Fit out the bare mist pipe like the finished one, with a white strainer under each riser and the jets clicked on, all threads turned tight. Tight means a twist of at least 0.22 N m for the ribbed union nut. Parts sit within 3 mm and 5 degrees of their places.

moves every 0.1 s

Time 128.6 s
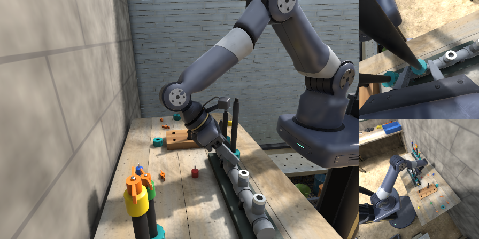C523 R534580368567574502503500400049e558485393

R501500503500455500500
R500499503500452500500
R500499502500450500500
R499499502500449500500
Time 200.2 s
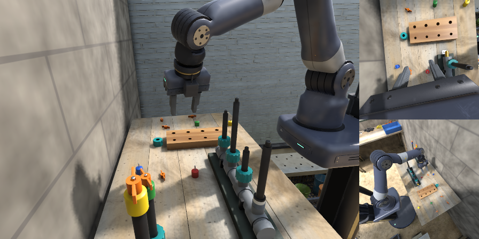C523 R499555390488593536594499535052e577465400

R472511535506460505500
R471512536505460505500
R471512536505462506500
R471513536504464507500
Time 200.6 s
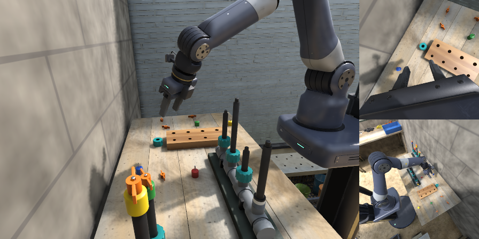C523 R487561405463588529559498581052e577462408

R471513536502466506500
R474512534501471505500
R478510529500478505500
R485507520500486504500
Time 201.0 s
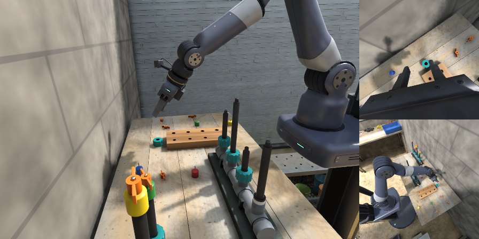C523 R476566420448585511520500598052e574463418

R490503514500492503500
R496501507
R499500502500499500500
hold
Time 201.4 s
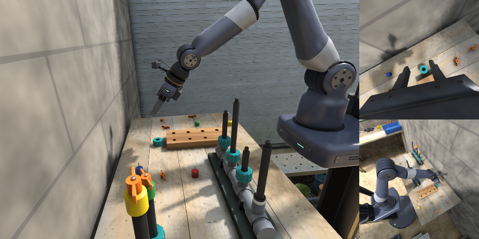C523 R473567423445583507513500599052e572465421

R501499500
hold
R501503500e500504500
R501511500e500512500
R501519500e500519500
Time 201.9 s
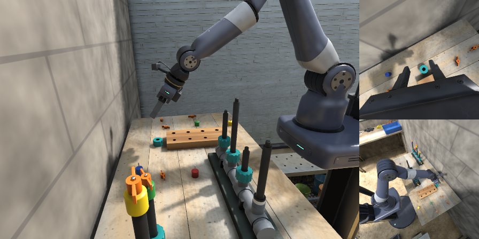C523 R473570423445583507513500599052e572467421

R501525501e498523500
R501525501e498523500
R501522501e499522500
R501520500e500521499
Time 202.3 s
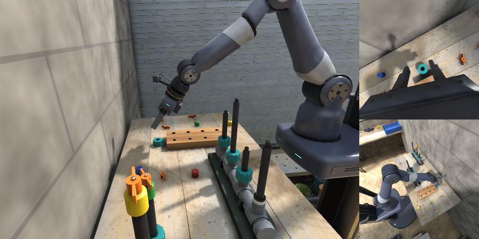C523 R473581423445583507513500599052e571477421

R501520500e500521499
R501519500e500520500
R501516500e502519500
R501509500e504515500
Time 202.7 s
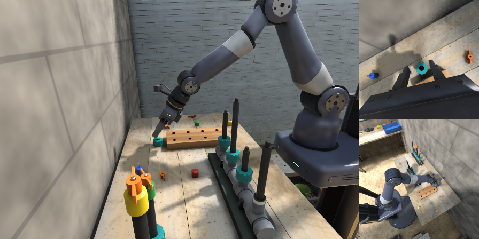C523 R473589423445583507513500599052e571485421

hold
R500499501
R500500501
hold
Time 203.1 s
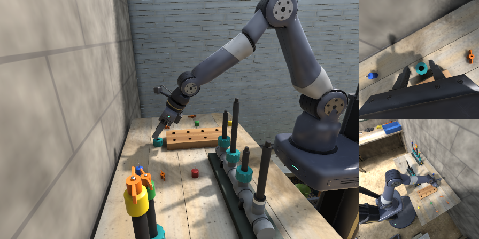C523 R473590423445583507513500599052e572487421

hold
R501507501
R501514502
R501520502
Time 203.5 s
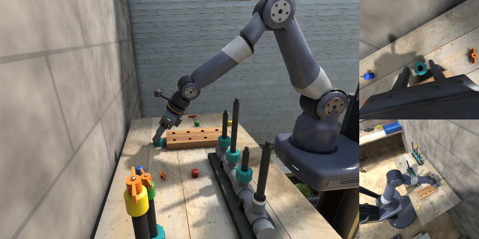C523 R473594424445583507513500599052e570488421

R501520501
R501516501
R501509501
R501504500
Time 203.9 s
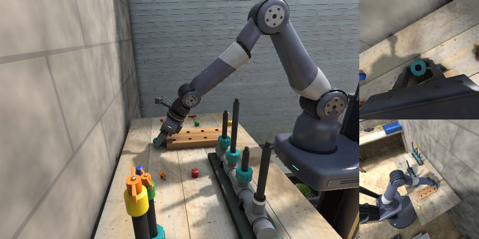C523 R474600424445583507513500599052e567491421

hold
hold
R501499501500500501476
hold
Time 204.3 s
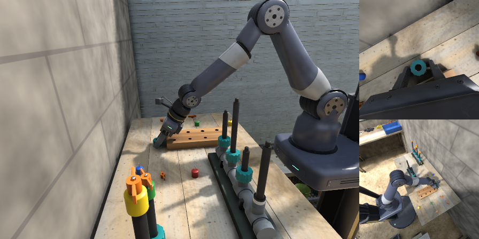C523 R474600424445583507513500599047e567491421

R501499501500500500500
hold
hold
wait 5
R501499499
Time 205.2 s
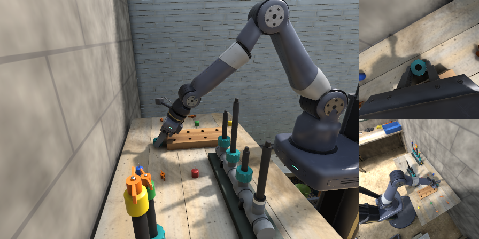C523 R474600424445583507513500599037e567491421

hold
hold
hold
R501498500
R501492500e499492500
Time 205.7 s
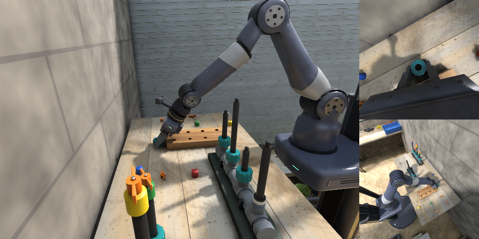C523 R474600424445583507513500599037e567491421

R501483500e499483500
R500476501e500478500
R500473501e503477500
R501476501e502479500
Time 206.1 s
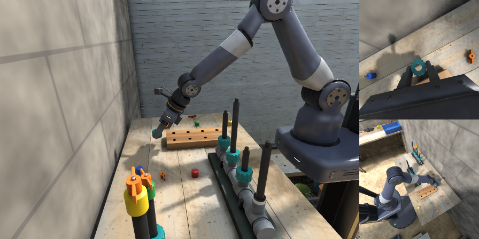C523 R474589424445583507513500599037e567482421

R501478500e501480500
R501480500e500481500
R501481500e499481500
R501482501e498481500
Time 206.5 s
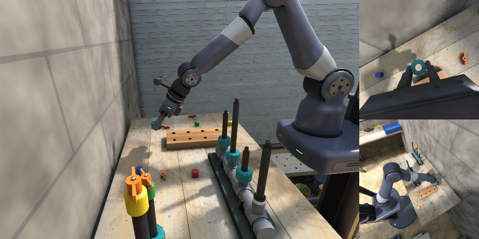C523 R474581424445583507513500599037e568474421

R500484501e497482500
R500490500e497488500
R501497500
hold
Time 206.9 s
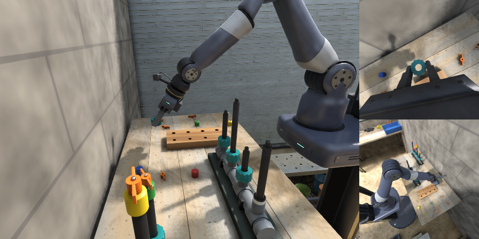C523 R474578424445583507513500599037e566469421

hold
hold
R503496493500499500500
R506492483
R512486467500498500500
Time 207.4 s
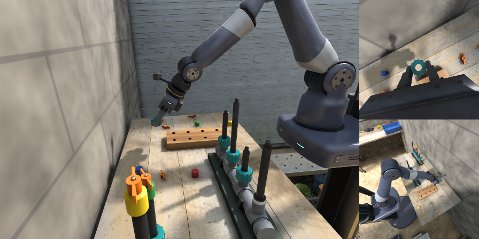C523 R474576420445583507512500599037e568468419

R516482454500496500500
R518478447500495500500
R520478443499494500500
R521478443499494500500
